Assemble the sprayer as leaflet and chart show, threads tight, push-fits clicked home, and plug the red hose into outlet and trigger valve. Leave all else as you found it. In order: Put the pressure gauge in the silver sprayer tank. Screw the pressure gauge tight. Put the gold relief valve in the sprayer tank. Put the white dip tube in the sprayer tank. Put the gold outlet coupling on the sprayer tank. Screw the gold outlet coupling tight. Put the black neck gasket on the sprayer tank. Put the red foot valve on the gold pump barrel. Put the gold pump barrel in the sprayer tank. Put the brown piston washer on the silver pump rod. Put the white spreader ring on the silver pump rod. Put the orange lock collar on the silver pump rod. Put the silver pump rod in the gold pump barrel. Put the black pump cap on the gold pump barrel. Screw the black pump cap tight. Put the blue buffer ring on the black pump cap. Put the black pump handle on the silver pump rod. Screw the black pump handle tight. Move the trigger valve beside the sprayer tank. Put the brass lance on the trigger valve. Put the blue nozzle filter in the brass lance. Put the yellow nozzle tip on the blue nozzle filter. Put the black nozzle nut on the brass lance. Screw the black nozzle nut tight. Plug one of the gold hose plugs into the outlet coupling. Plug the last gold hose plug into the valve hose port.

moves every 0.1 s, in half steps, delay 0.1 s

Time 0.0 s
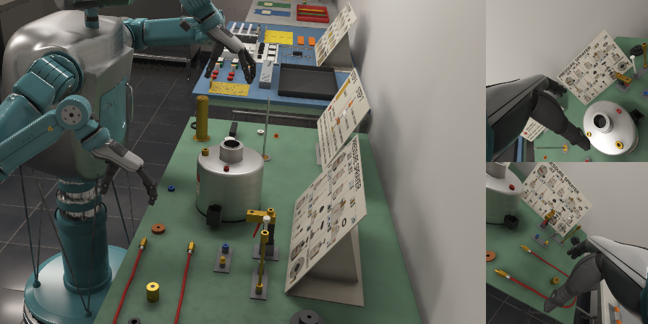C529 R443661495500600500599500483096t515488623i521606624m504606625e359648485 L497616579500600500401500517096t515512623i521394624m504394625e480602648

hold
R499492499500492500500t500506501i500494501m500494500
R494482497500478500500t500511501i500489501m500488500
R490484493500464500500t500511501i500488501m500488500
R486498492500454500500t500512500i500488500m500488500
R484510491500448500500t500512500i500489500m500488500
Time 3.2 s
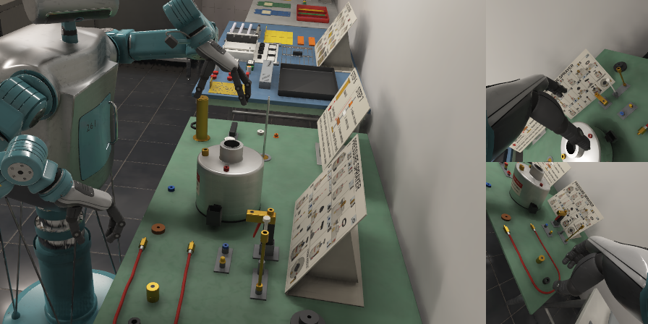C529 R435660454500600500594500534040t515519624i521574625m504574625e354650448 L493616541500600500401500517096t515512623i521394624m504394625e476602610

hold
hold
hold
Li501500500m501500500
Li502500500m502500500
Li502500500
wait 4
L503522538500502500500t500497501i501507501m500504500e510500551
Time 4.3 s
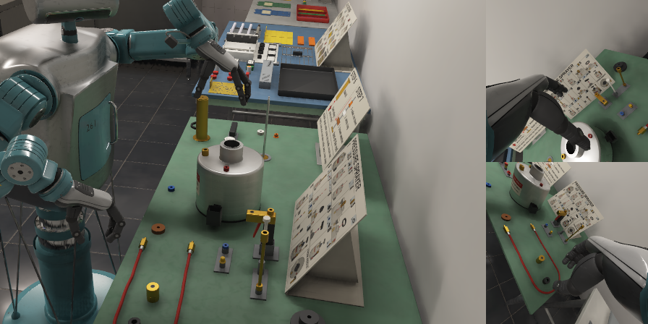C529 R435660454500600500594500535040t515519624i521574625m504574625e354650448 L493616541500600500401500517096t515512623i523394624m506394625e476602610

L505546576500504500500t500491501i501512501m500509500e516500603
L507556597500506500500t500489501i500514501m500512500e510496627
L507556595500506500500t500488500i500512500m500512500e500504623
L506554593500506503500t500489500i500511500m500512500e494526612
L506556593500506503500t500488500i500504500m500512500e486538605
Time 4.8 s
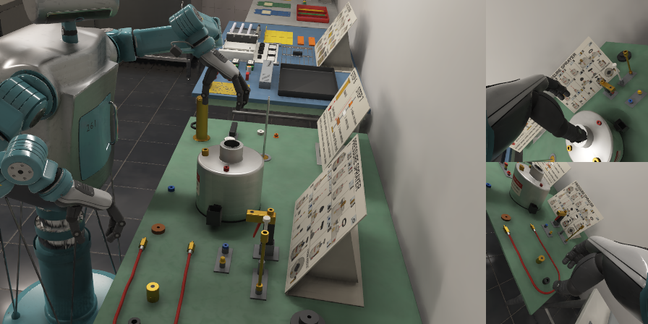C529 R435660454500600500594500535040t515519624i521574625m504574625e354650448 L494628561501600500402501521074t515499624i524412626m506408625e478602633

L507556595501506501500t500494500i500504500m500505500
L507554592500506500500t500495500m500504500
L514554587500506500500t500497500i500503500
L524556586501506501500t500488499i500506499m500506499
L534556587501504501500t500498500i500501500m500501500
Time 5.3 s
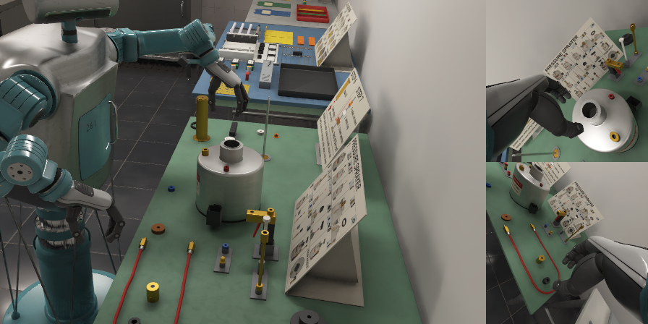C529 R435660454500600500594500535040t515519624i521574625m504574625e354650448 L497643586500600500404501527056t515489624i524418626m506417625e471613661

L534556589500504500500t500502500i500499500
L528556595500506500500
L520554598500506500500
L510554600500506500500
L502554600
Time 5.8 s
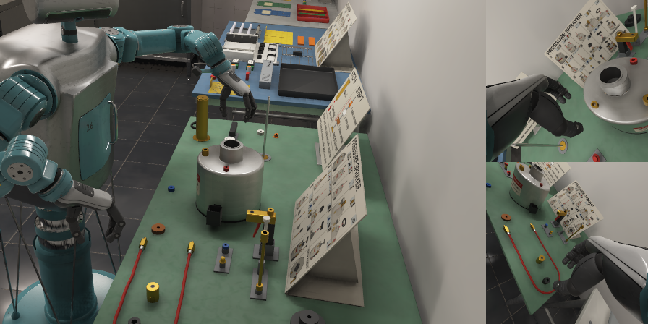C529 R435660454500600500594500535040t515519624i521574625m504574625e354650448 L504658611500600500405500532055t515488624i524418625m506418625e453621683

L490556598500504500500
L483556594500506500500
L479556590500506500500
L480554588500506500500
L490554589500506500500
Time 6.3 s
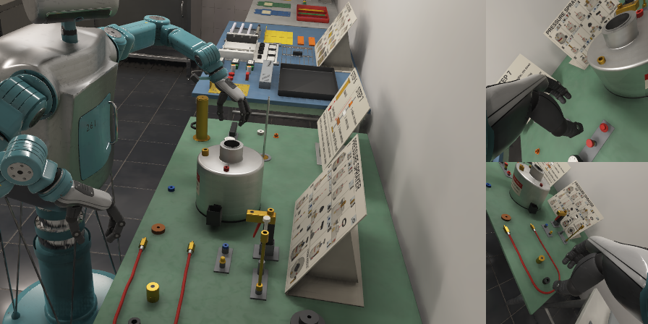C529 R435660454500600500594500535040t515519624i521574625m504574625e354650448 L500673636500600500407500537056t515489624i524418625m506418625e429618698

L500556591500506500500
L507556592500504500500
L507556592500504500500
L505558582500504500500
L505556568501504499500
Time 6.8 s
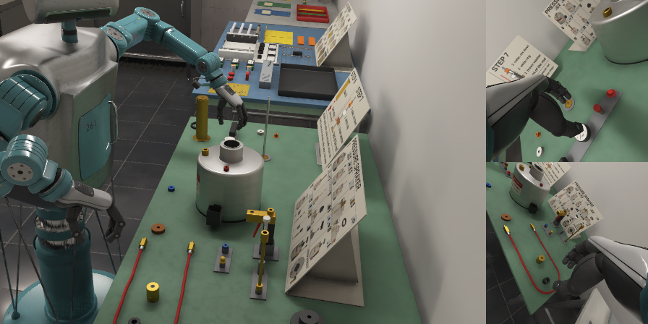C529 R435660454500600500594500535040t515519624i521574625m504574625e354650448 L500688661500600499409500541056t515489624i524418625m506418625e418614701

L503536541
L500514514
hold
hold
L499526499
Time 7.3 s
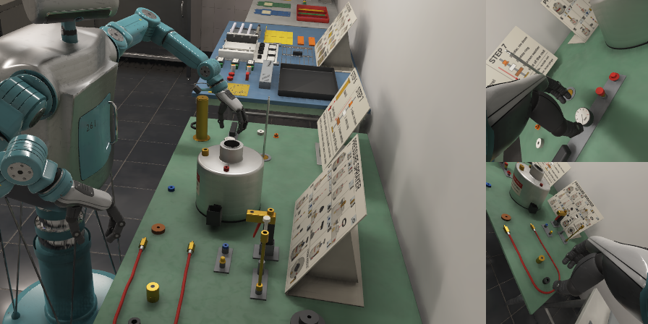C529 R435660454500600500594500535040t515519624i521574625m504574625e354650448 L501694668500600500409500543056t515489624i524418625m506418625e418615701

L497552500
L497556500501502501500
L500542500
L500524500500500500500
hold
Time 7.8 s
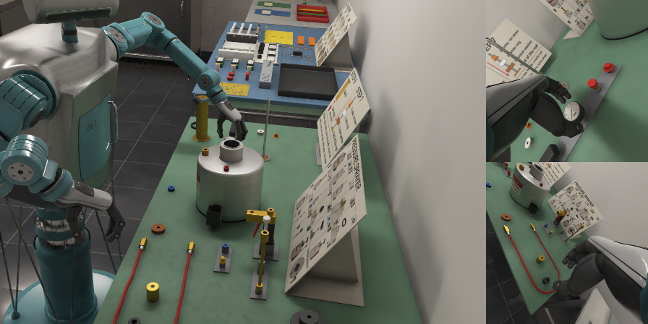C529 R435660454500600500594500535040t515519624i521574625m504574625e354650448 L500705668500600500410500543056t515489624i524418625m506418625e422618700

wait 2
Lt500495500i500505500m500505500
hold
Lt500495500i500505500m500505500
Lt500496500i500505500m500505500
Lt500496500i500505500m500505500
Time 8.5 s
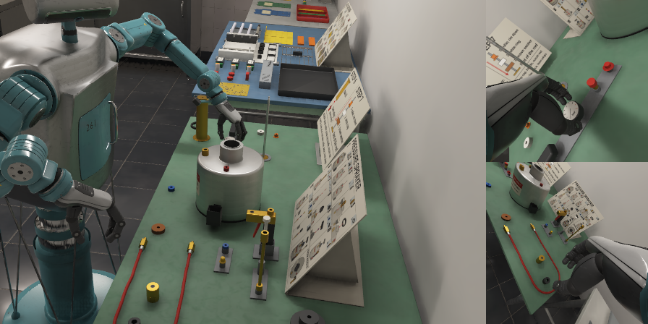C529 R435660454500600500594500535040t515519624i521574625m504574625e354650448 L500706668500600500410500543047t515484624i524423625m506423625e422619700

Lt500496500i500505500m501505500
Lt500496500i500505500m501505500
Lt499500500i500505500m500505500
Lt500497500i500501500m500501500
Lt500491498i499502499m500502498
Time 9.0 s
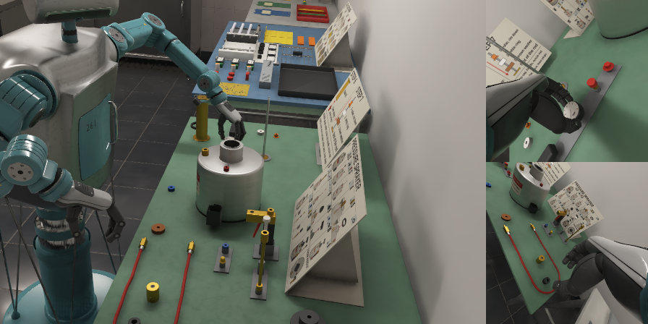C529 R435660454500600500594500534040t515519624i521574625m504574625e354650448 L500706668500600500410500543037t515481625i524429626m507429626e422619700

Lt501486497i499504499m500504498
Li499505499m500506498
Lt501487498i499507499m499508498
Lt501488498
hold
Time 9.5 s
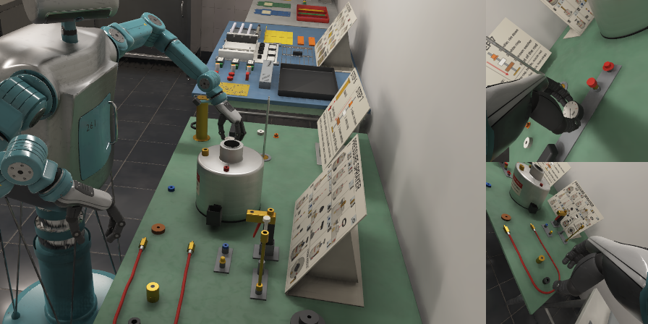C529 R435660454500600500594500534040t515519624i521574625m504574625e354650448 L500706668500600500410500543035t515479624i524428625m506428625e422619700

hold
L500478500
L500460500
L500468500
L500488500
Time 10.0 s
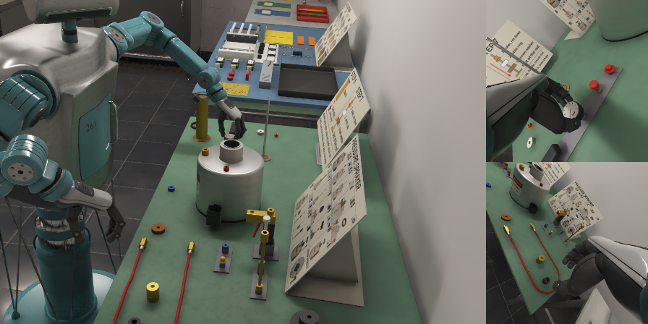C529 R435660454500600500594500535040t515519624i521574625m504574625e354650448 L500702668500600500410500543035t515479624i523429626m506429625e421617700

hold
hold
L500480467499490501500
L504460435499478501500
L506448418500470500500
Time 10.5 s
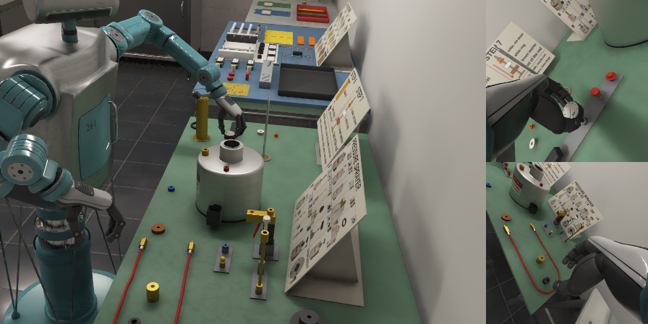C529 R435660455500600500594500534040t515519624i521574625m504574625e354650448 L500697663499600500408499539035t515479624i523429626m506429625e420616700

L506442409500466500500
L508438406500464500500
L511438406500464497500
L515440405499466499500
L524440404500466500500
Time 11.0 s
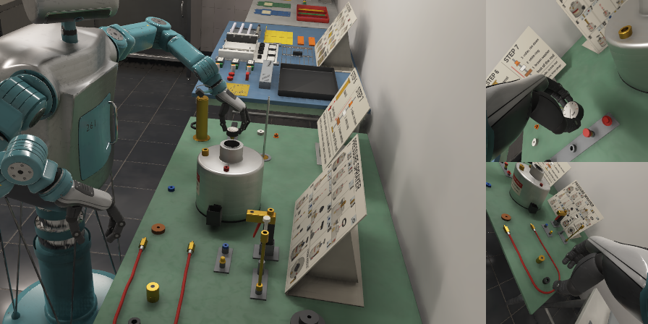C529 R435660454500600500594500534040t515519624i521574625m504574625e354650448 L503682639500600500400500508035t515479624i523429626m506429625e429620698

L522440403500464500500e607532433
L511440401500464500500
L496438403501466501500
L487440406501466501500e596502398
L487448411500468500500e583480400
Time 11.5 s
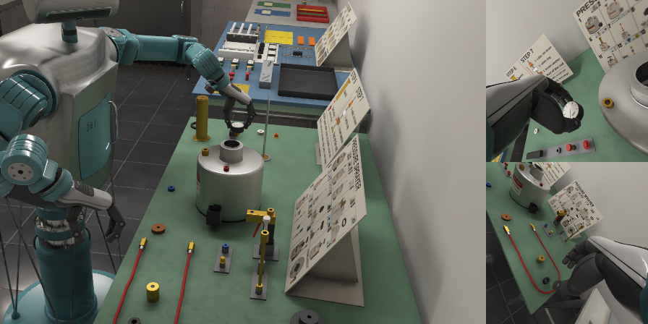C529 R435660454500600500594500534040t515519624i521574625m504574625e354650448 L506665613500600499403500476035t515479624i523429626m506429625e456628679

L495464421500470500500e568464407
L500480445501478501500m500506499e545466432
L502492474
L500498494
hold
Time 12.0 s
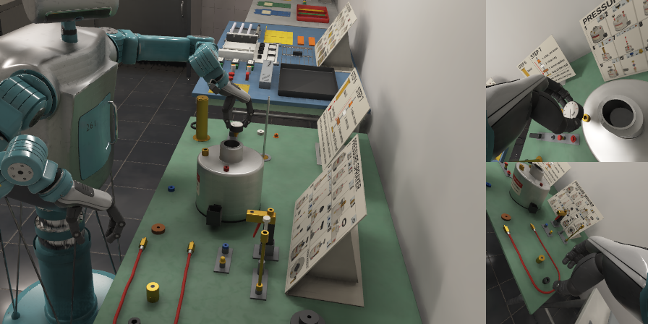C529 R435660454500600500594500534040t515519624i521574625m504574625e354650448 L505659598500600500409500458035t515479624i523429626m506429626e471622659

hold
L500510500
L501520501e499498504
L501524501e500492503
L501520501e500494500
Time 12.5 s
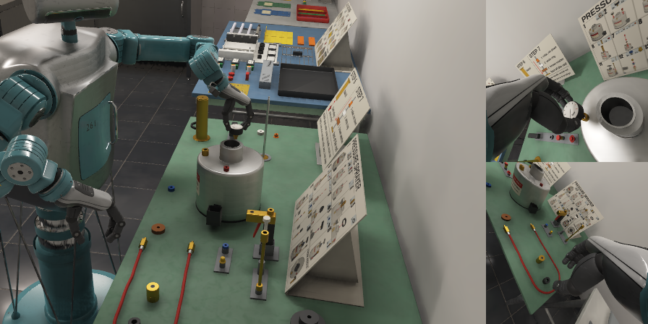C529 R435660454500600500594500534040t515519624i521574625m504574625e354650448 L505661598500600500409500459035t515479624i523429626m506429626e471622660

L500512500500500500500e500498497
L500504500
hold
hold
L500504500
L500508500e501492499
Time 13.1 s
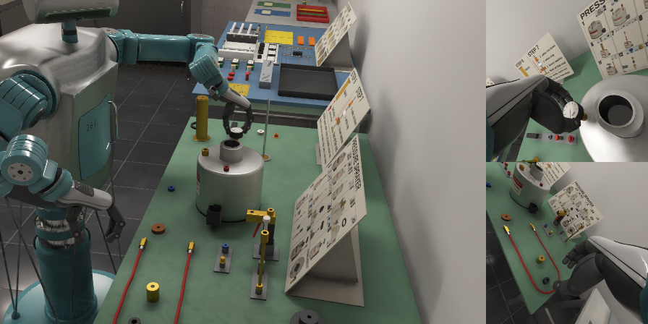C529 R435660454500600500594500535040t515519624i521574625m504574625e354650448 L505664598500600500409500459035t515479624i523429626m506429626e471622660

L500512500e501488499
L500510500e500490500
L500506500e500494500
hold
hold
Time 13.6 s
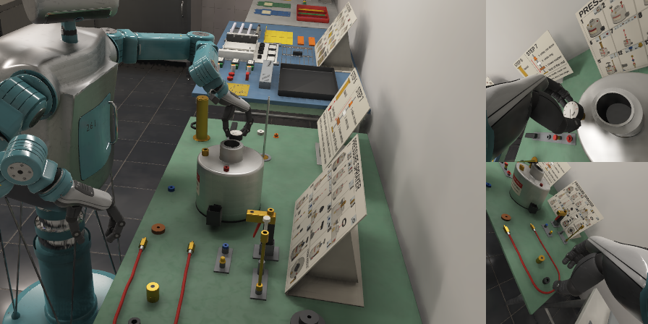C529 R435660454500600500594500535040t515519624i521574625m504574625e354650448 L505666598500600500409500459035t515480624i523429626m506429626e471620660

hold
L500502500501542501500t500487498
L500502500501586501500
L500502500500604500500
L500502500500606500500e444492577
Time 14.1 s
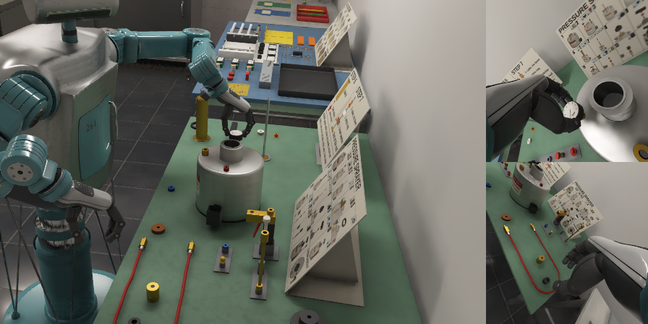C529 R435660454500600500594500535040t515519624i521574625m504574625e354650448 L505666598500600501400500497035t515480624i523429626m506429626e467619667

L499502501499604501500
L499502501497602500500
L499502501497598500500
L500502500497594500500
L500502500499592501500
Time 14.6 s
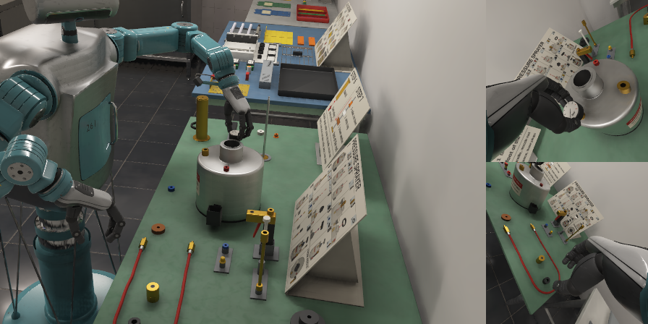C529 R435660454500600500594500534040t515519624i521574625m504574625e354650448 L505666598500600501437500578035t515479624i523429626m506429626e456618681

L500502500500592500500
L500502500500594500500e531508464
L499502501500598500500
L499502501500604500500
L500502500500606500500
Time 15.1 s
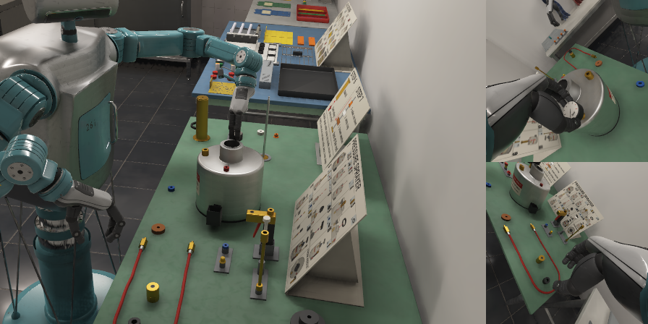C529 R435660454500600500594500534040t515519624i521574625m504574625e354650448 L504666598500600500520500598035t515479624i523429626m506429626e462620674

L500502500500606500500e551498414
L499502501500606500500
L499502501503606500500
L500502500503604500500e531480408
L500502500503588500500e520466429
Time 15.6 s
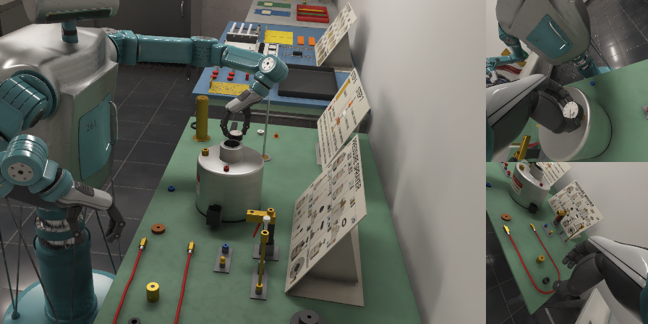C529 R435660454500600500594500534040t515519624i521574625m504574625e354650448 L504666598500600499592501538035t515480624i523429626m506429626e475621652

L499502501501550499500
hold
hold
hold
L500502500503496500500t500492499i500504499m500504499e500492500
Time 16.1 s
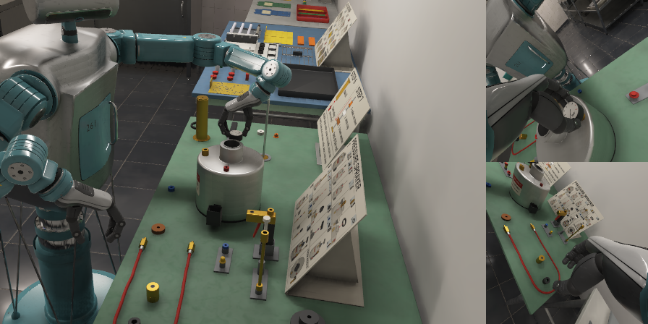C529 R435660454500600500594500535040t515519624i521574625m504574625e354650448 L504666598499600499600501508035t515480624i523430626m506429626e477617642

L500502500503492500500t500499500i500501500m500501500e499490501
Lt500501500i500499500m500499500
Lt500501500i500498500m500498500e497490503
L500494500500502500500t501501500i500497500m500498500
L500484500499500499500t500502500i500497500m500497500
